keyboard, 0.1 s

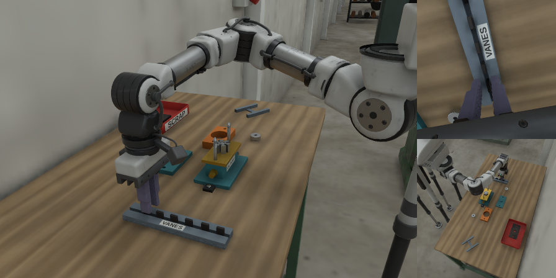R -122 394 536, 0 100 0, -41 0 -91, 16. Base. Camera 1316, -1 43 90, 100 2 0

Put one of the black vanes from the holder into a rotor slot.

> f5 x16
